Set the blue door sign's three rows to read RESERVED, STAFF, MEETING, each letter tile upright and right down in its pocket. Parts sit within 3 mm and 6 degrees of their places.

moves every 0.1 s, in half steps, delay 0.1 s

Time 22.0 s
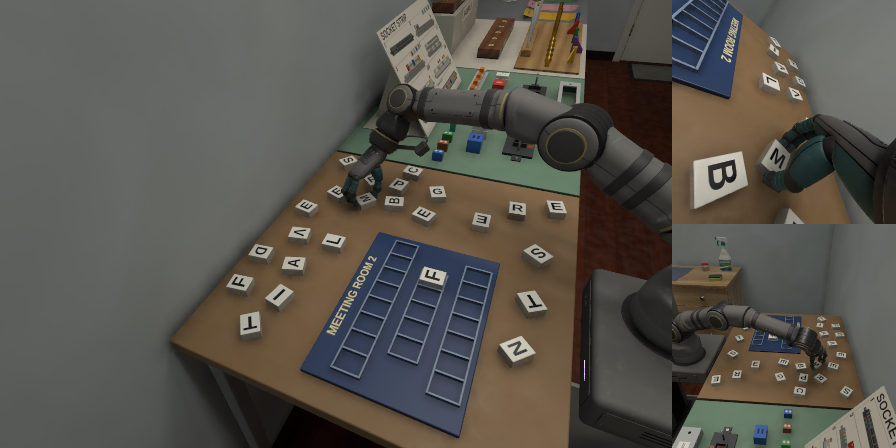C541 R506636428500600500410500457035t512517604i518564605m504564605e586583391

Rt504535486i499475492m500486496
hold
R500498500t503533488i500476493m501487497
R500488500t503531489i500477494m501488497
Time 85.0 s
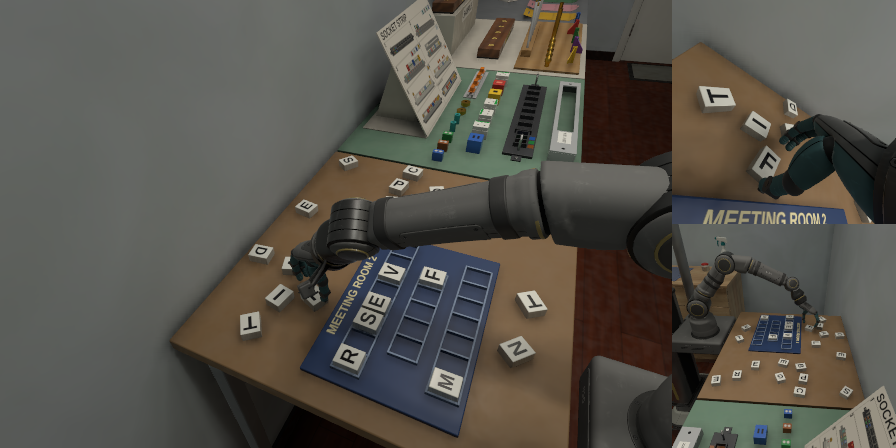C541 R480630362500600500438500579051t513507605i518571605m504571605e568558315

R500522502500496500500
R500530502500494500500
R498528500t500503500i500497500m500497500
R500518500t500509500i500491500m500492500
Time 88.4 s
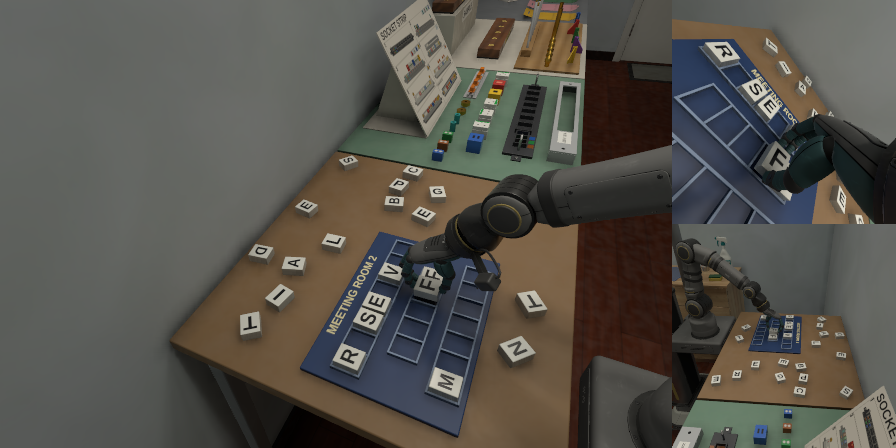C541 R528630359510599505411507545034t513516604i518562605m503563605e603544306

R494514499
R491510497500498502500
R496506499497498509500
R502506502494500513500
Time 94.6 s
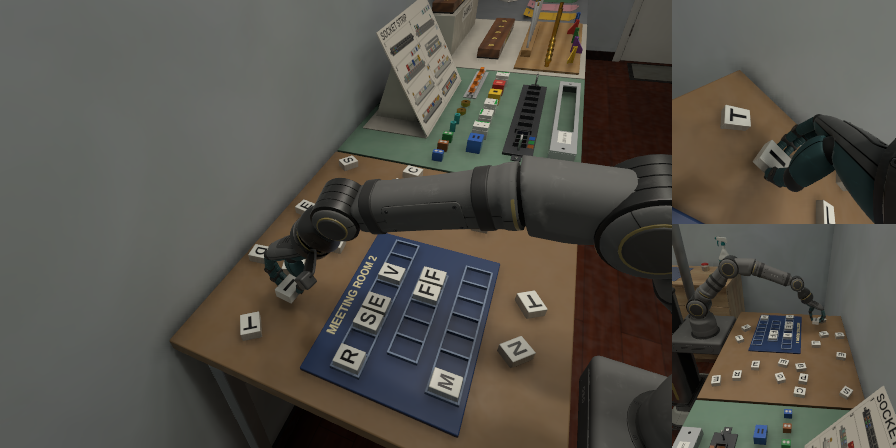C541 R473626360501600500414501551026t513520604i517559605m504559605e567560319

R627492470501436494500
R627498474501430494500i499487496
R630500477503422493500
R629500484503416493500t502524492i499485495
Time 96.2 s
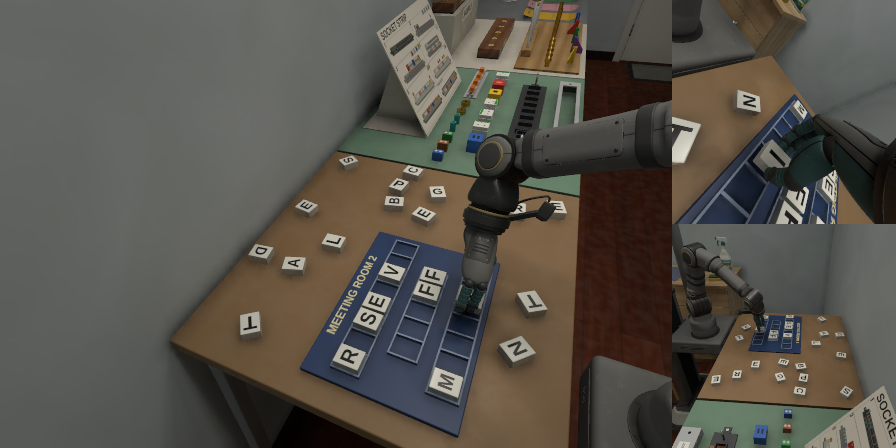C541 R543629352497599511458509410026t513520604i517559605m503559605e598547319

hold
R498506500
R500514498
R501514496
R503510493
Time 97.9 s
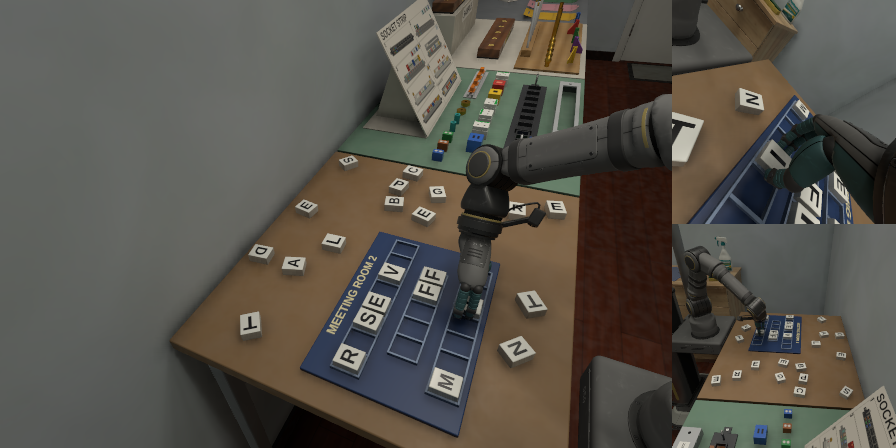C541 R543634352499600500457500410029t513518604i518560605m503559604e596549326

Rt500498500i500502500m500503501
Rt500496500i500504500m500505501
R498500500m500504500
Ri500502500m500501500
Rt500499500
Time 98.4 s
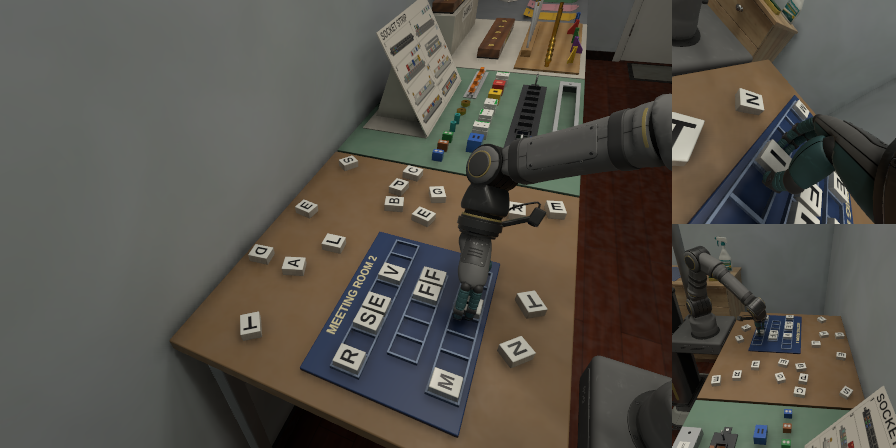C541 R543634352500600500457500410037t512515604i518564605m503564605e596549326

hold
Rt500501500
R500492500t500498500i500503500m500503500
R500480500
R503468506t500495500i500506500m500506500
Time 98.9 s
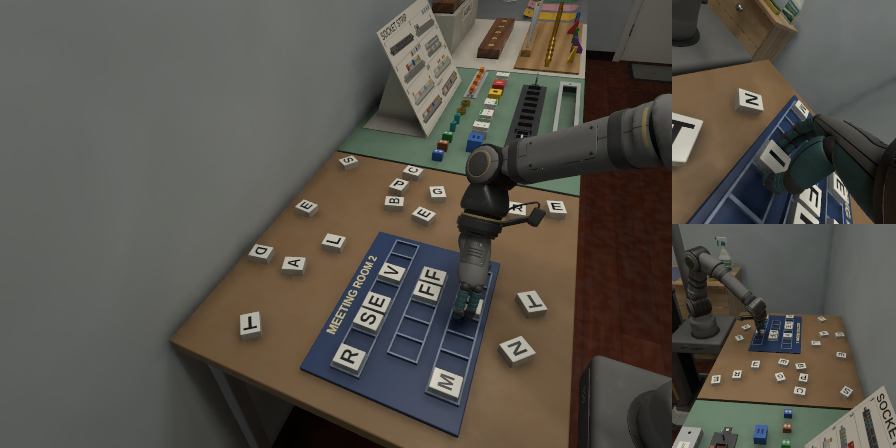C541 R543633352500600500457500410039t512513604i518565605m503565605e596549326

R504458515t500495500m500505500
R514462540m500504500
R525474571500498500500
R538490597
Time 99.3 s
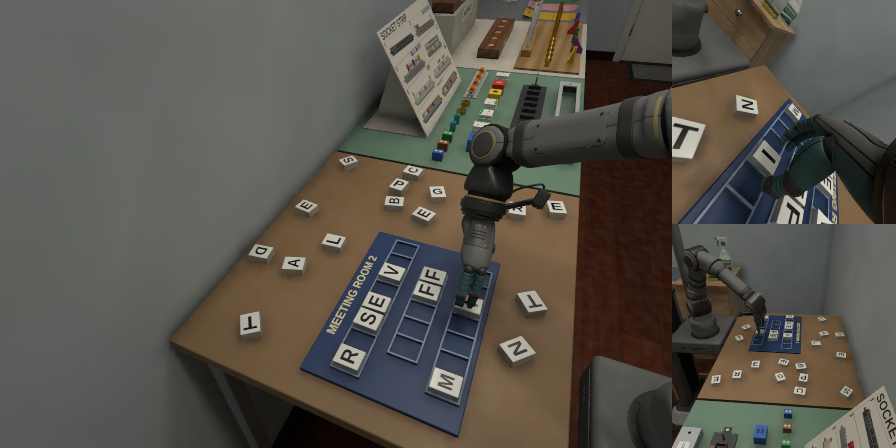C541 R544626356499600500457500410049t512508604i518570605m503570605e597548324

R545498616500498498500
R546500622
R548500626500498500500
R548504624
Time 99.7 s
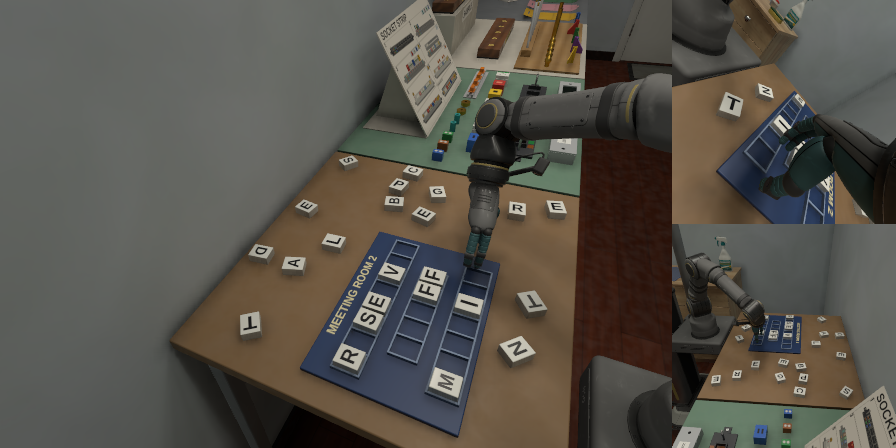C541 R552626376500600500458500409050t512508604i518570605m503571605e597553335

R548512622502498500500
R542518613
R536522598502498500500
R526518573
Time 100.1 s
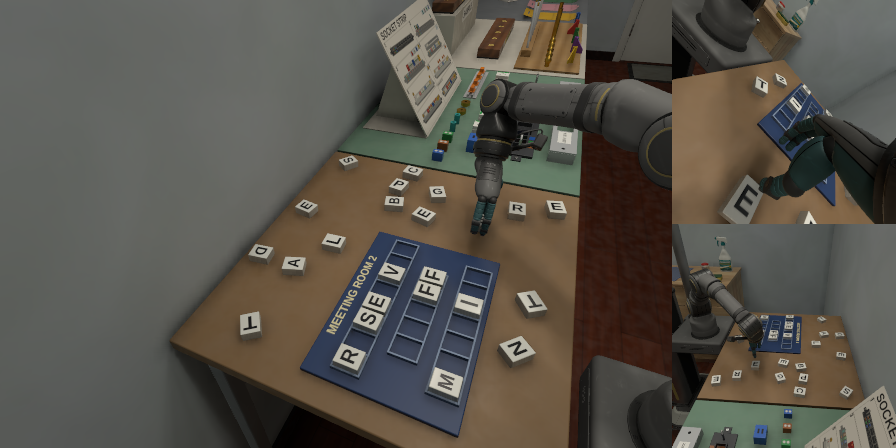C541 R561628398500600500459500409050t512508604i518570605m503571605e596565350

R517512544
R508504523
hold
hold
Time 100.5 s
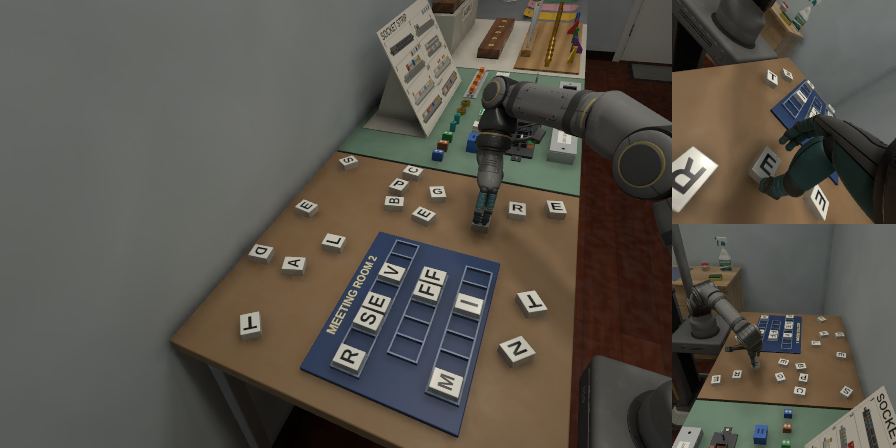C541 R564630406500600500460500408050t512508604i518570605m503571605e596574357

hold
hold
hold
R498500498
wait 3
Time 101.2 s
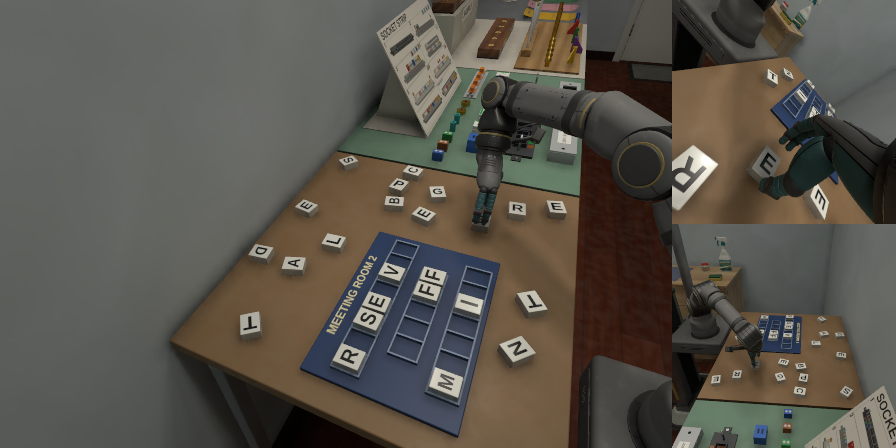C541 R563630406500600500460500408050t512508604i518570605m503571605e596574357

R498512500
R500522500
R500530498
R500526498t501504500i500496500m500497500
R500518500t501510500i500491500m500492500
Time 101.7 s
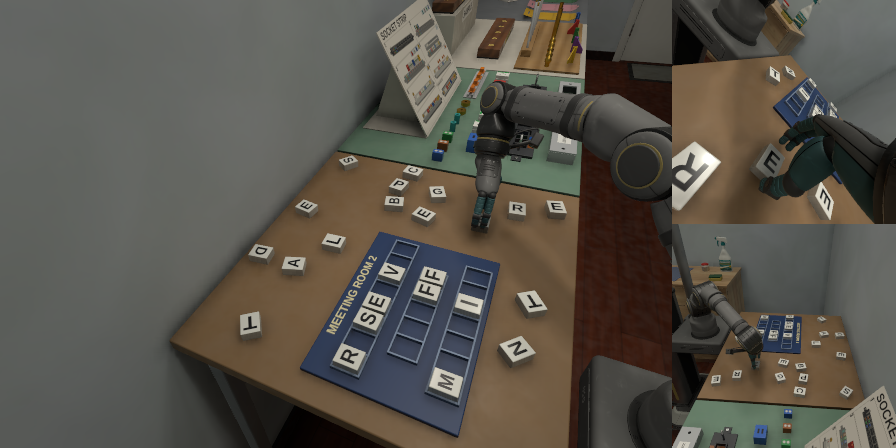C541 R563633406500600500460500408050t512508604i518570605m503571605e596575358

R500510500t500505500i500494500m500494500
Rt501510499i499495499m500497499
Rt501521495i499488497m500495498
Rt503533489i499479495m500490497
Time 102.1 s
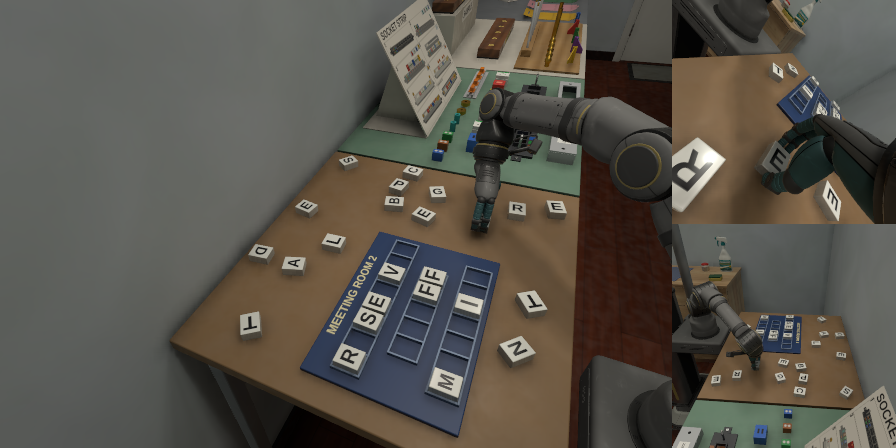C541 R563635405500600500460500408038t513514604i518564605m503565605e596575358

Rt503533488i500478494m500489497
Rt504533488i500476494m501488497
Ri499476493m501488497
hold
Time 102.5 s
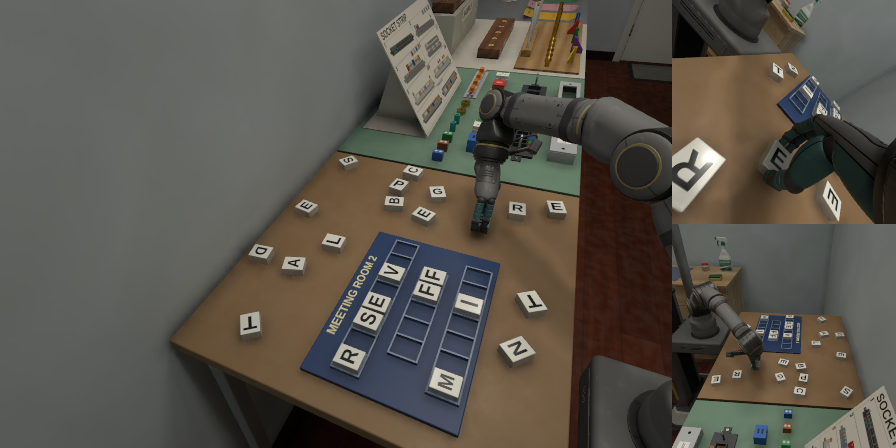C541 R563636405500600500460500408034t513517604i519563605m503564605e596575358

R498498500i498478494
R498486500t504532489i499479494m500489497
R498474498t503531489m500490497
R489462492500504500500t503530490i500480495m500490498
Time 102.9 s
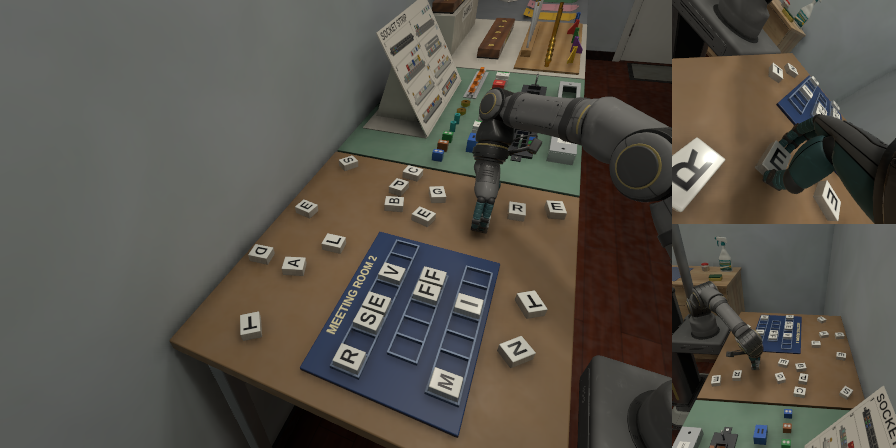C541 R563635406500600500460500408034t513517604i517563605m504564605e596575358

R471456482500512500500t503529490m500491498
R431458458502528500500t503529491i500481495
R394462434502544502500
R369472414504558501500t502527491
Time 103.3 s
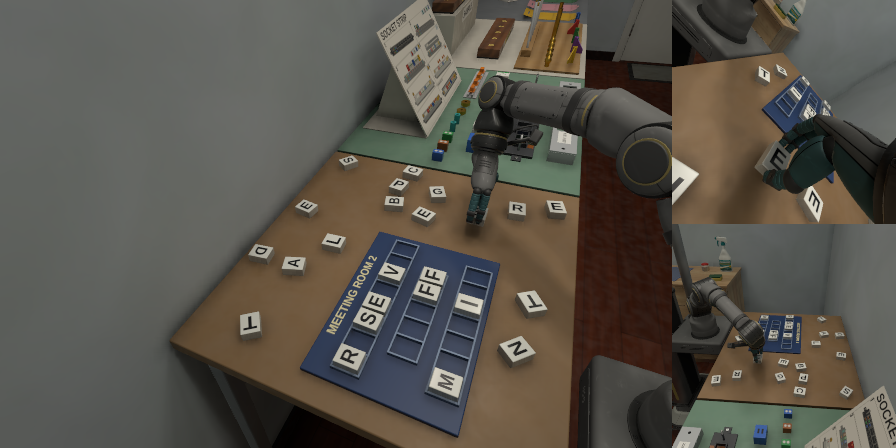C541 R558628403500600501454501411034t513517604i517563605m503564605e595571355

R363482404504564501500t502527492i500482496
R367492402504568501500
R375496400504568501500
R383498401504568501500
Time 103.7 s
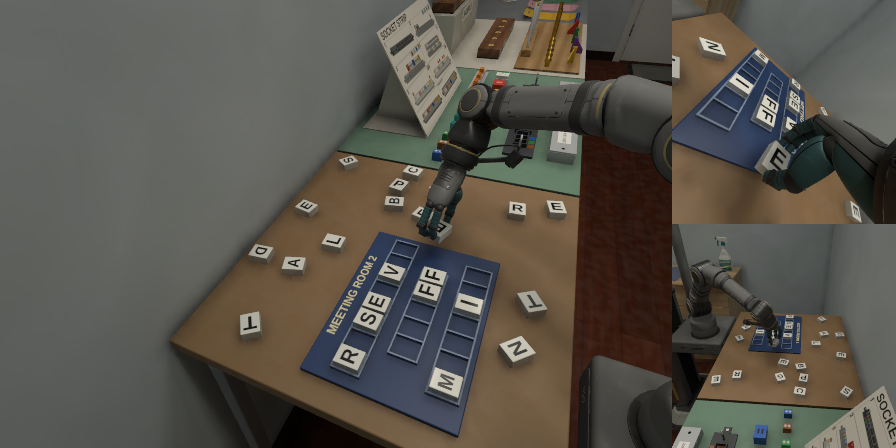C541 R535624387500600504425503434034t513517604i518563605m503564605e593558340

R393498400504568501500
R403500400504568499500
R414500402504568499500t503526492m500492498
R426500404504566497500
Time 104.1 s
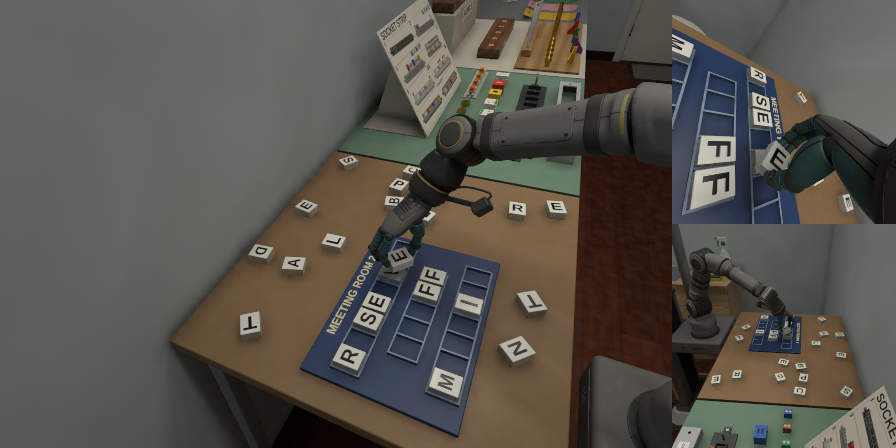C541 R515624369503600506404504471034t512517604i518563605m503564605e591550326

R436500405504566497500
R446498405504566497500
R455500410502566500500
R465506420502558500500
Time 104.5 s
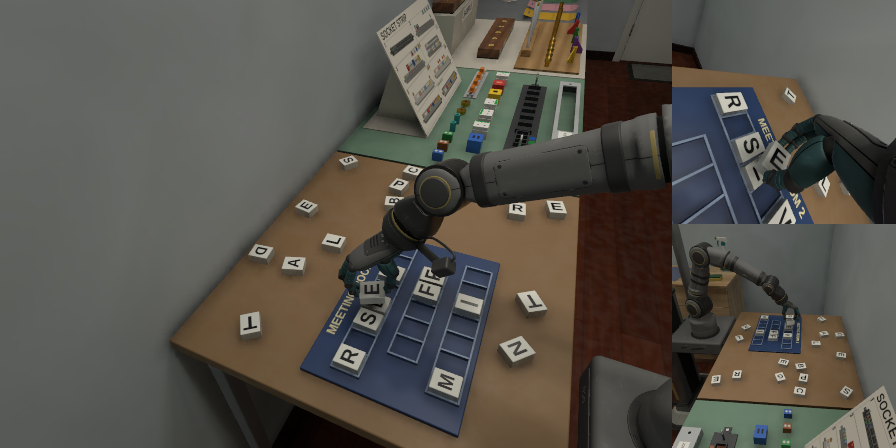C541 R504625352508599506401507512034t513517604i518563605m503564605e591547315

R476518437502548500500
R486522460502532500500
R493524479500520500500
R499520492
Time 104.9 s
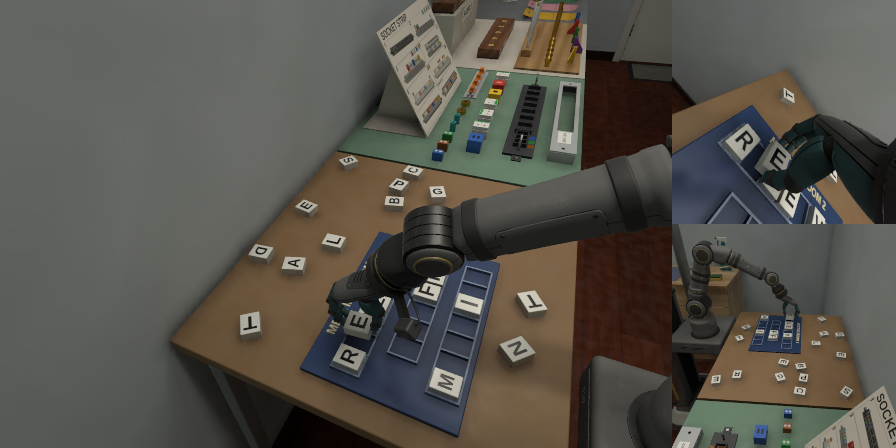C541 R498627339510599505409507541034t513517604i518563605m503564605e588547310

R500516498
hold
hold
hold
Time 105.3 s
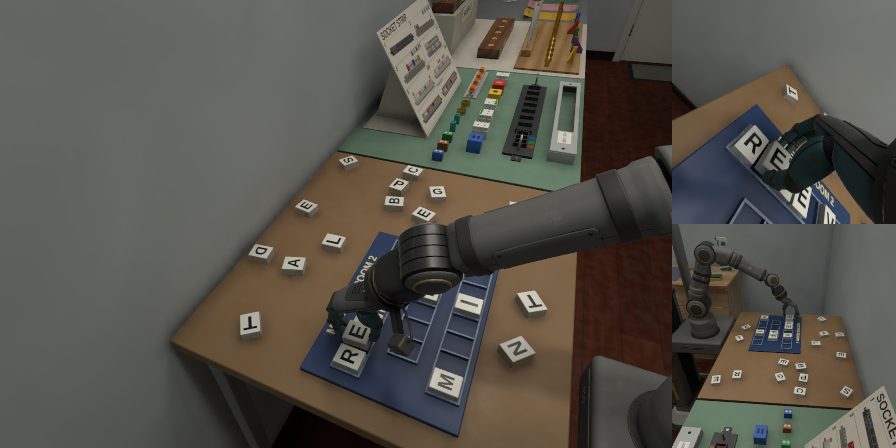C541 R498630338510599505411507544034t513517604i518563605m503564605e587548310

hold
hold
R502500502
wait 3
R500506502
R498512502502500500500
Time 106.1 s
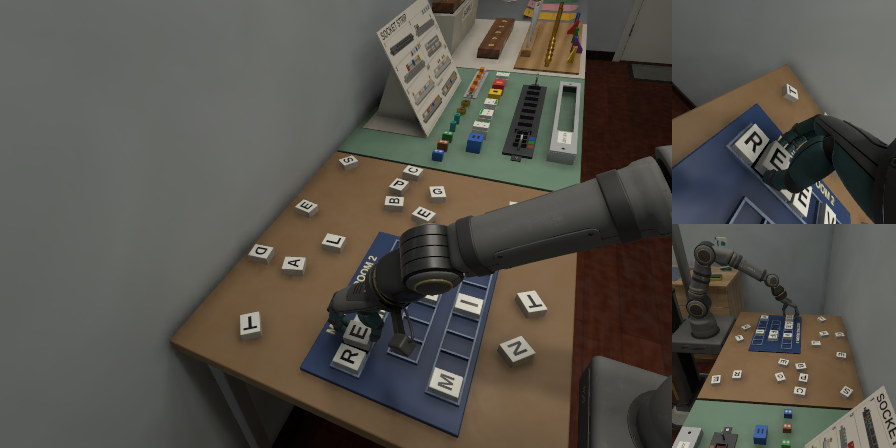C541 R498630338510599505411507544034t513517604i518563605m503564605e587548310

R494512501
R492508499
R496504501497502507500
R501504504494502515500
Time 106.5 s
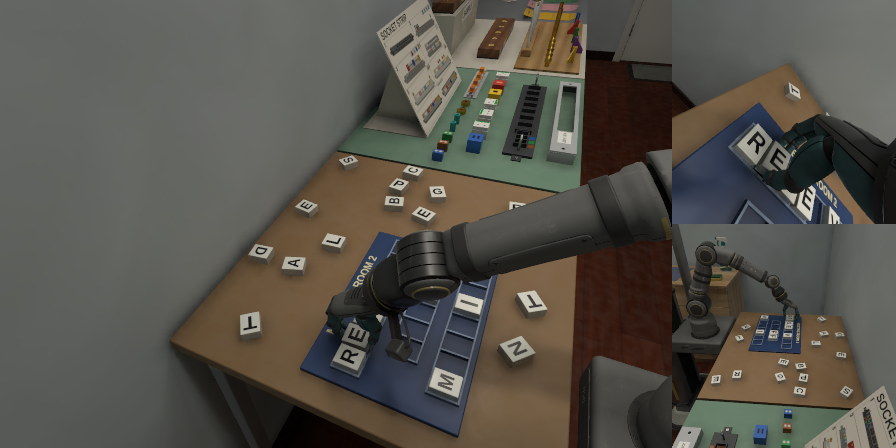C541 R498632338511599506411507544034t513516604i518563605m503564605e586548310

R505508505493502517500
R505514505492500515500
R505514505
R503514504
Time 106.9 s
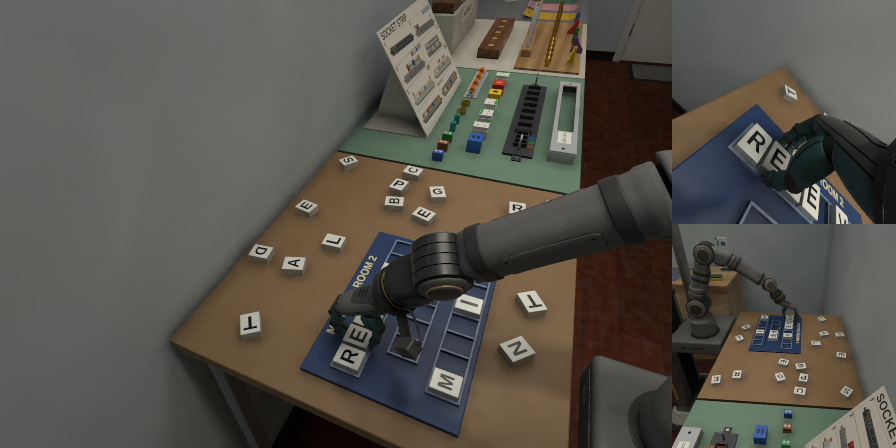C541 R498633339501600501411500545034t512516604i518562605m503563605e588547310

Ri499484496
R500510502t502520495i499488497m500495499
R500508502t501507499i500496499m500498500
R500506502t500499500i501500500m500501500
R500502502t500499500i500501500m500501500
R500498502t500499500i500502500m500502500
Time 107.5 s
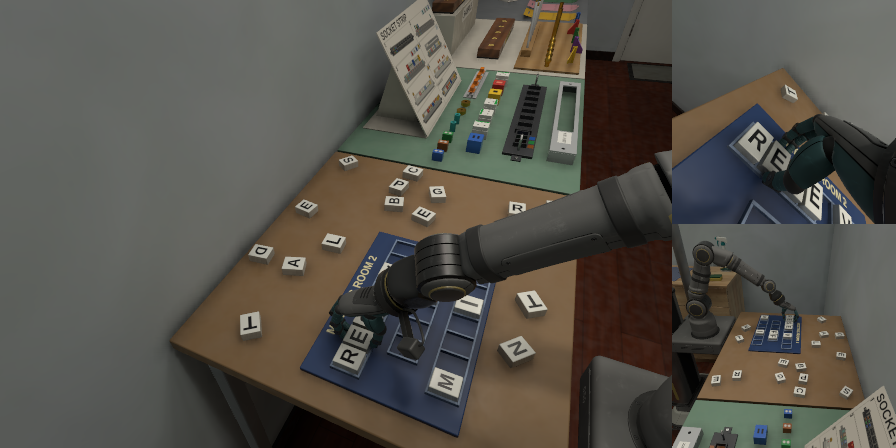C541 R498634339500600501411500545036t513515604i518563605m503564605e588547310

Rt500498500i500502500m500503500
Rt500494500i500505500m500505500
Rt500495500i500504500m500503500
Rt500498500i500502500m500501500
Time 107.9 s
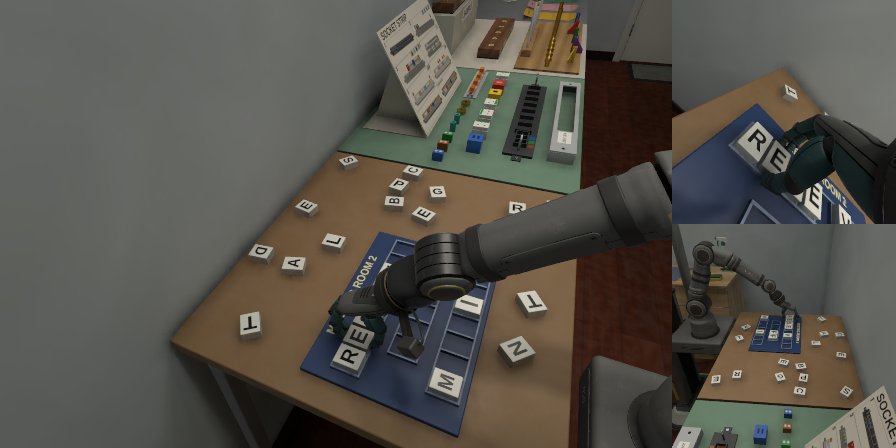C541 R498634339500600501411500545042t512512604i518566605m503568605e588547310

hold
R500498502
R500488502t500501500
R498474502t500501500
R490462502500496500500t501506500i499497500m500499500
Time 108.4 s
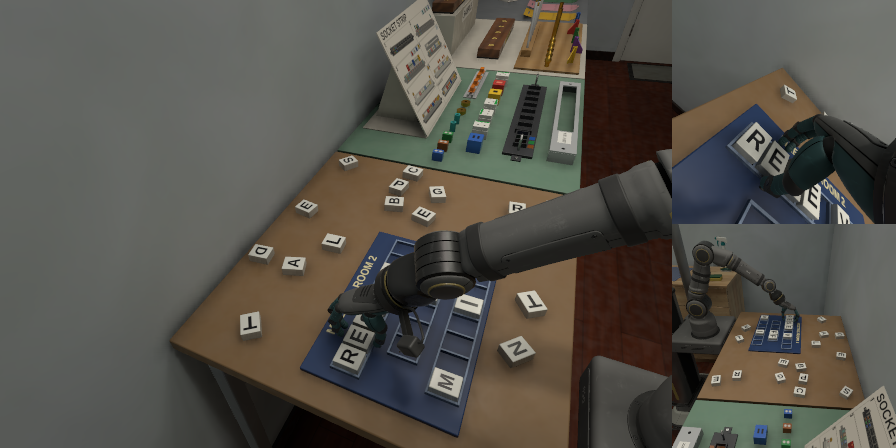C541 R498633339500600501411500545046t512510604i518569605m503569605e588547310

R477458506500490500500t500501500i500499500
R443468513500476500500t500504500i500497500m500498500
R412482520500462500500t500499500i500500501m500499500
R387494526498450500500i500501500
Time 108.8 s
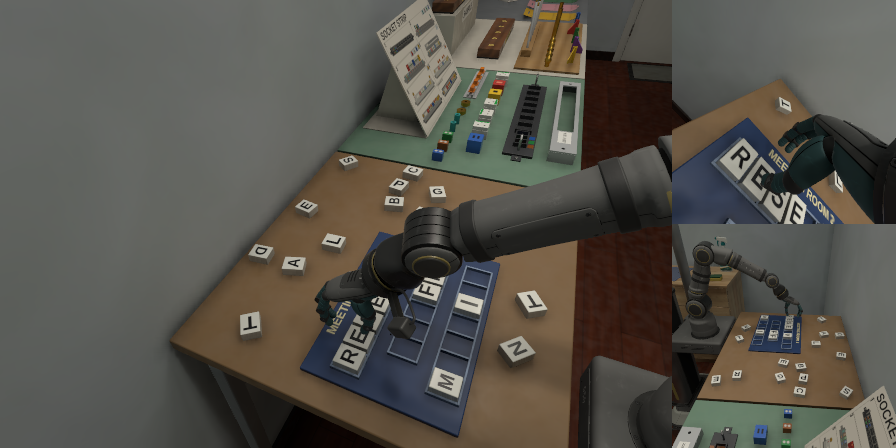C541 R492626340501600501407500537041t513513604i518566605m503567605e588547311

R375500528498444500500i500501500
R371506529498444502500
R373514528500446502500
R389520526498452502500
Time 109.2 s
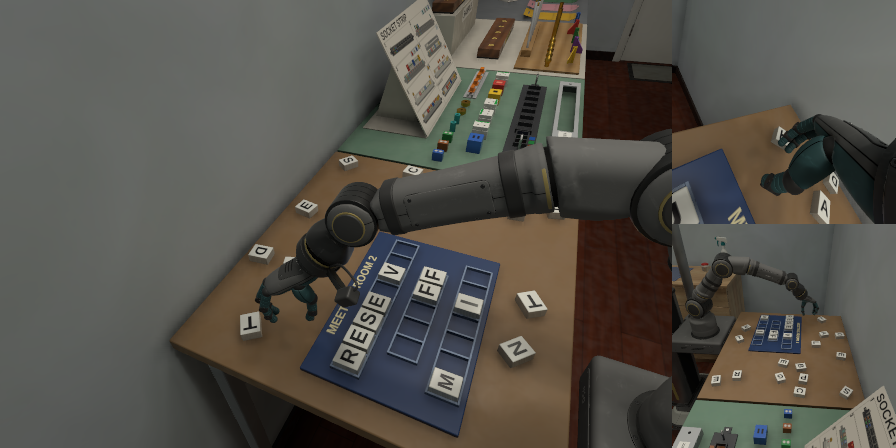C541 R470626345501600500400501504042t513512604i518567605m503567605e572558324

R408522523500460502500
R440518516500472502500
R467510509500484502500
R486502504
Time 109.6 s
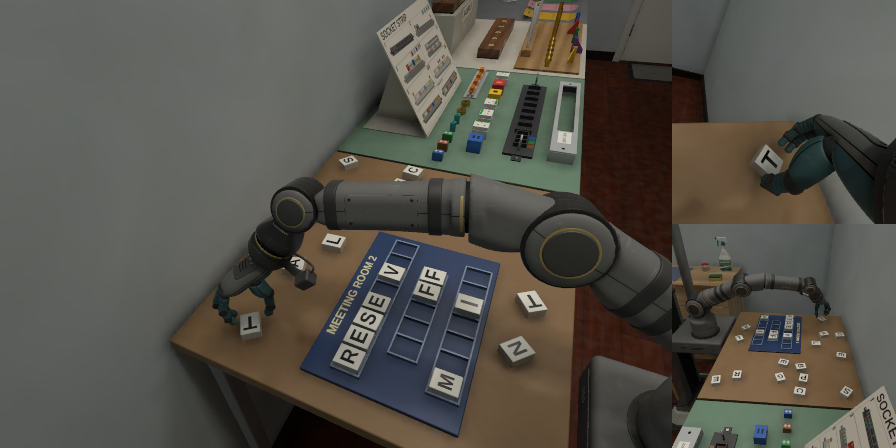C541 R455630348501600500402501481042t513512604i518567605m503567605e556580332

hold
hold
hold
R500510502
R500522502
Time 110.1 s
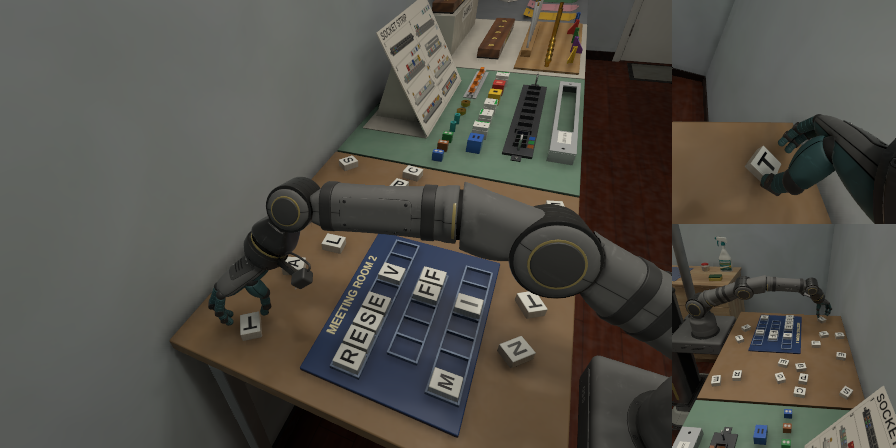C541 R454630348500600500402500479042t513512604i518567605m503567605e553584332

R500530502
R500526502t500503500i500497500m500497500
R500518502t500508500i500491500m500492500
Rt500506500i500493500m500494500
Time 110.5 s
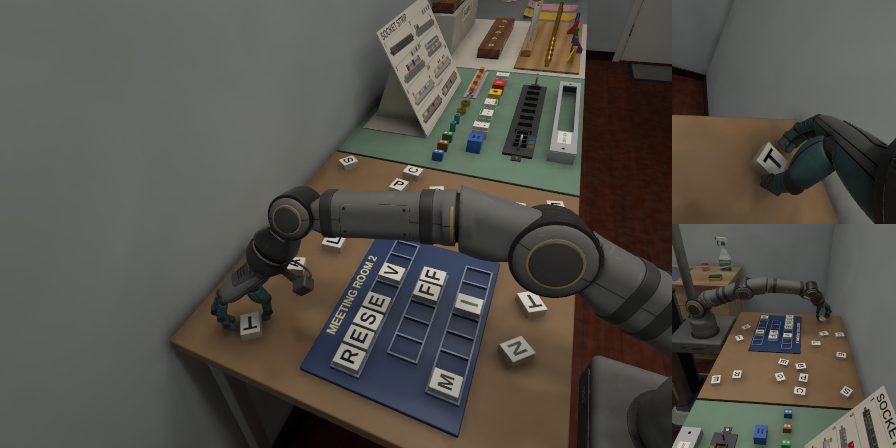C541 R454634349500600500402500479042t513512604i518567605m503567605e553585332

Rt501510499i500494499m500497500
Rt500501500i500498500m500498500
Rt500498500i500499500m500495500
Rt500508498i500494499m500497499
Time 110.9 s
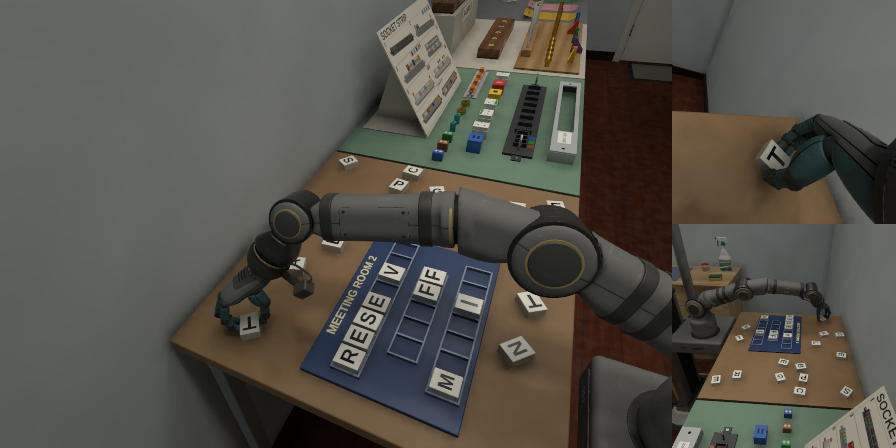C541 R454635349500600500402500480030t513518604i518560605m503561605e553585333

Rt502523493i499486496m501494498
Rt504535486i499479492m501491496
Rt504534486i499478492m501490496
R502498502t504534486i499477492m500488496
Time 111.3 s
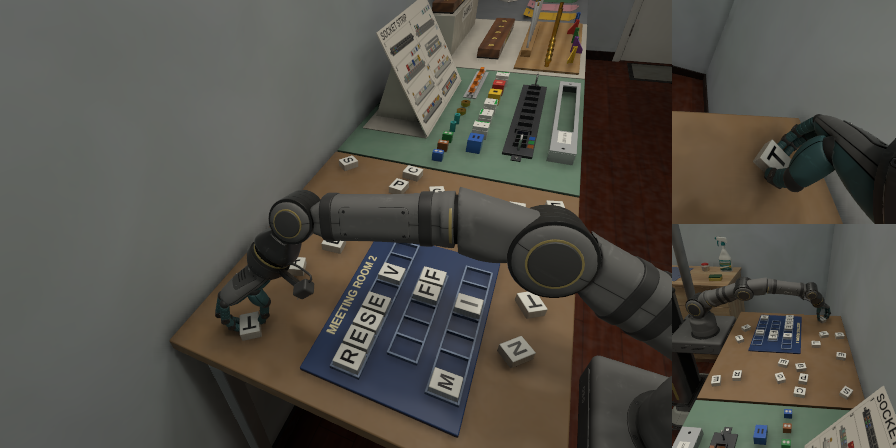C541 R454635349500600500402500480026t513520604i518559605m504559605e553585333

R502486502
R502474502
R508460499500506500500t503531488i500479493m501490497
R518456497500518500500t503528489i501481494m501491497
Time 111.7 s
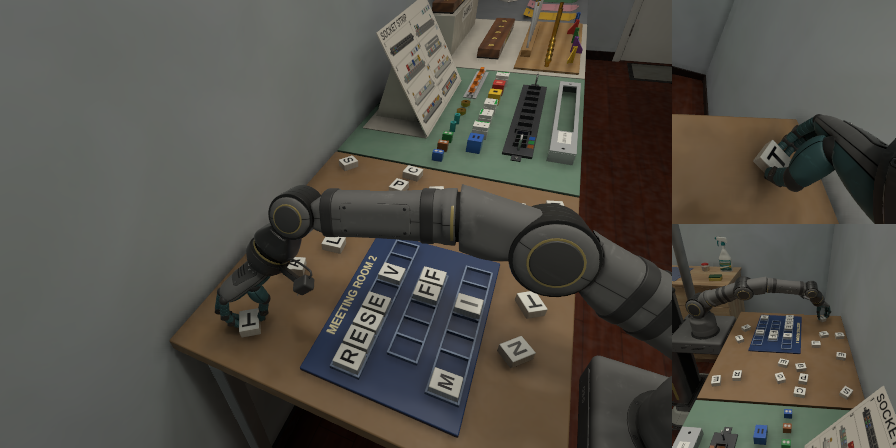C541 R454633349500600500402500480026t513520604i516559605m503559605e554584332

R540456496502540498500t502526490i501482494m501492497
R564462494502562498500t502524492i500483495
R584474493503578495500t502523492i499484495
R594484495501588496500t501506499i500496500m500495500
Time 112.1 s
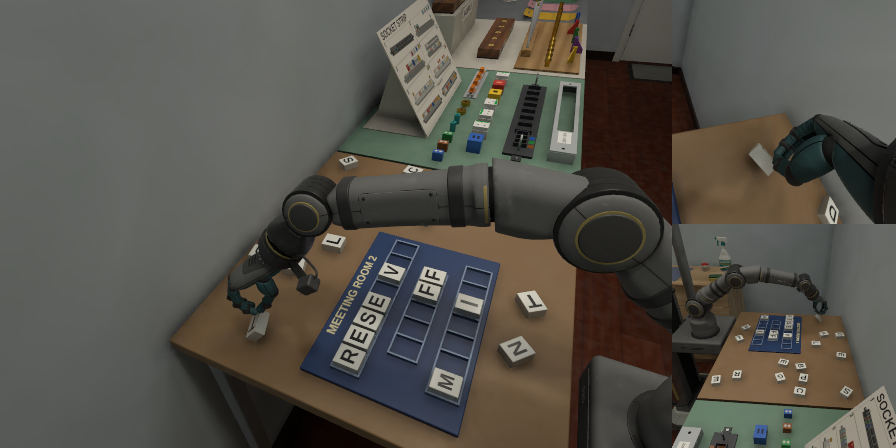C541 R462626348501600501400501506000t514538599i517546602m504552602e560571329

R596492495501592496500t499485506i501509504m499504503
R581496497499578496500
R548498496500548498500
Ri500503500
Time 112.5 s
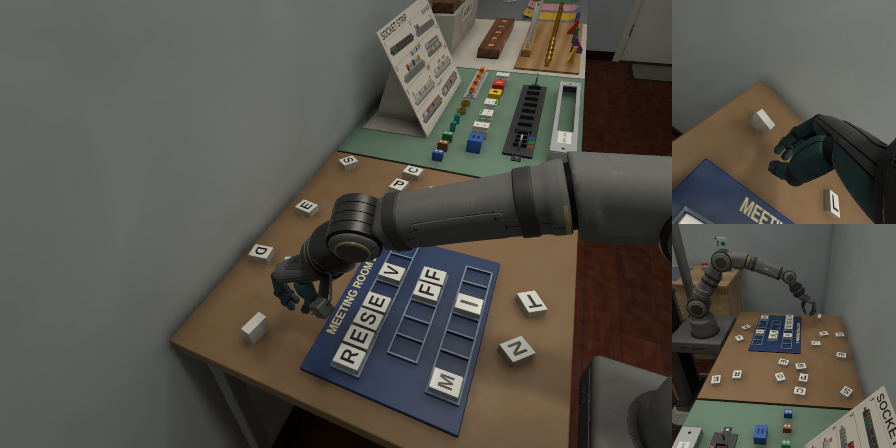C541 R478624347503600500416503554014t513527604i518554605m503554605e571556314

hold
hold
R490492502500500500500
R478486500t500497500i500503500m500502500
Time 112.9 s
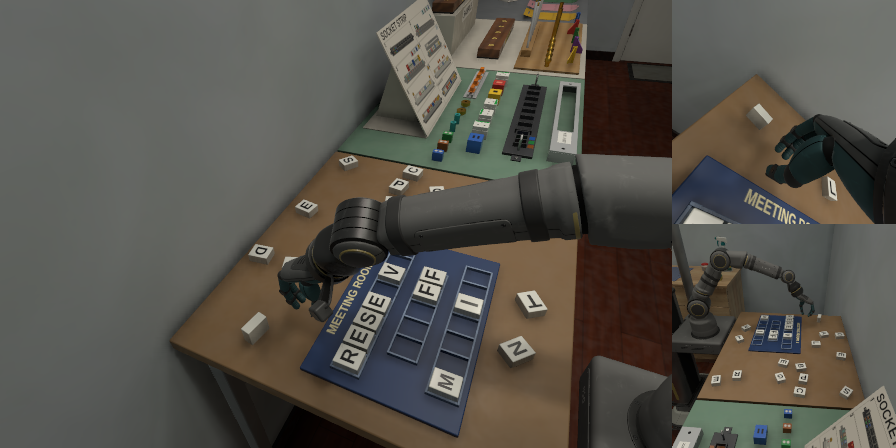C541 R479624347504600500419503558019t513524604i518555605m503555605e572555312

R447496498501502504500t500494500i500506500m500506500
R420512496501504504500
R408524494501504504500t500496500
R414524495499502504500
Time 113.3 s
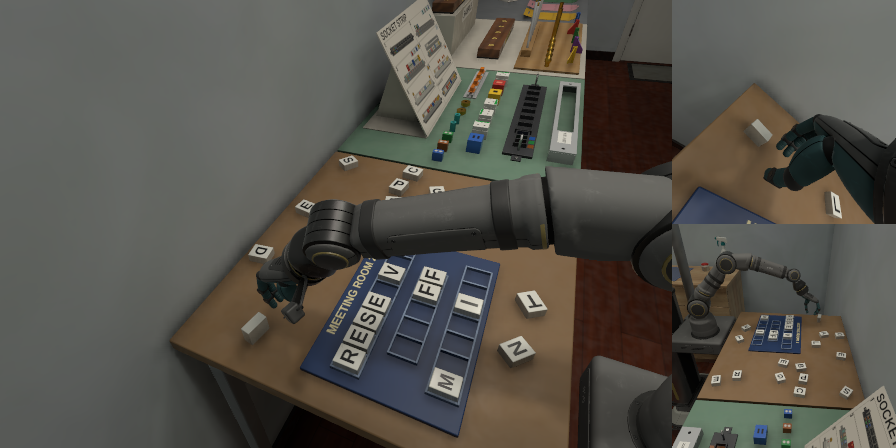C541 R468624346502600500420502559029t513519605i518560605m503561605e566559312

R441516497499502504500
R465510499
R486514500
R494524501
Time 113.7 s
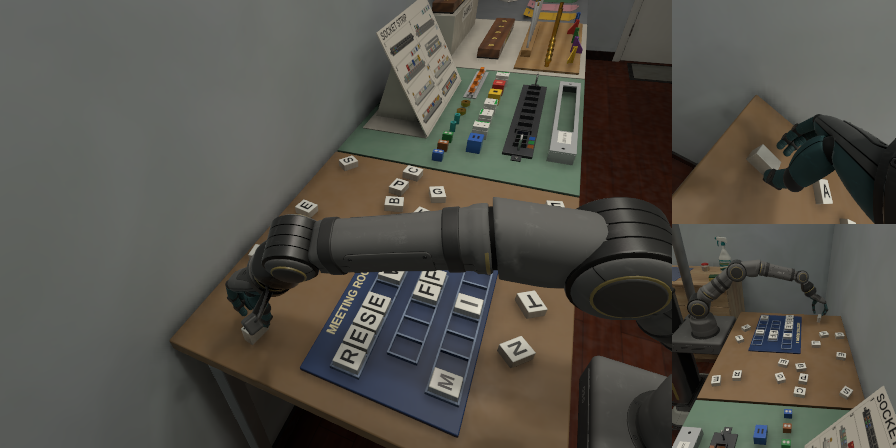C541 R458627346501600499420501560031t513518604i518561605m503561605e556569313

R500530502500500502500
R500528502
R502518502
R500510500
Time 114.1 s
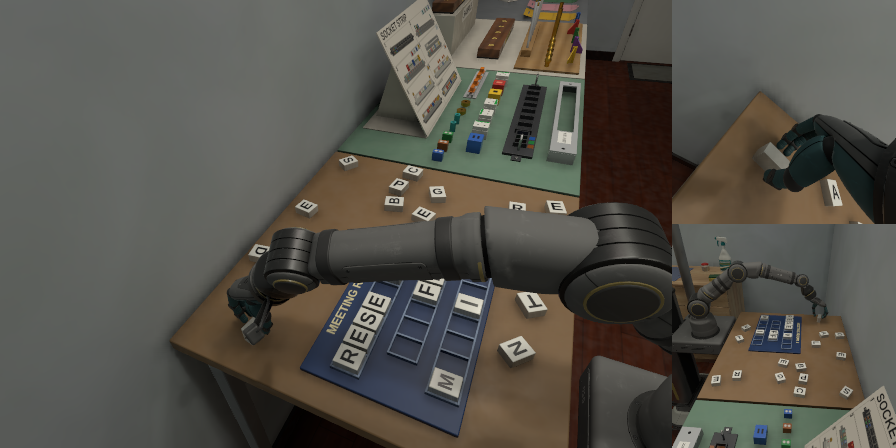C541 R458632346500600500420500560031t513518604i518561605m503561605e555570313

hold
hold
hold
Rt500506500i500496500m500495500
hold
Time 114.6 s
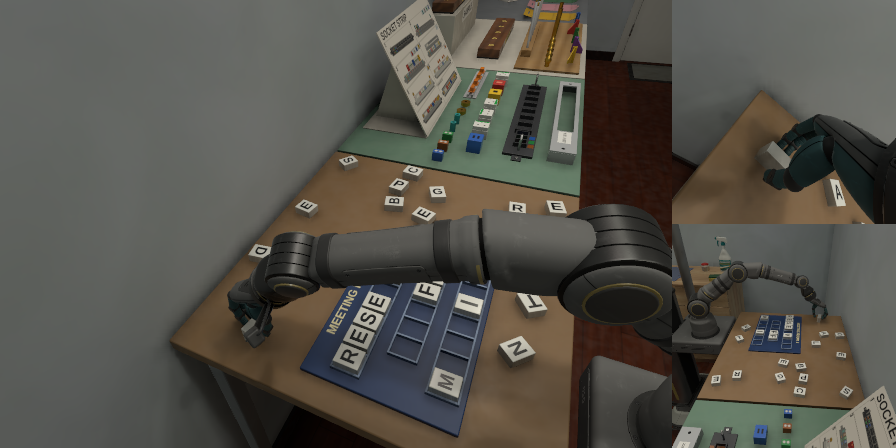C541 R458633345500600500420500560031t513518605i518561605m503561605e555570313

Rt500506500i500496500m500495500
Rt500505500i500496500m500495500
Rt500504500i500496500m500495500
Rt500504500i500496500m500495500
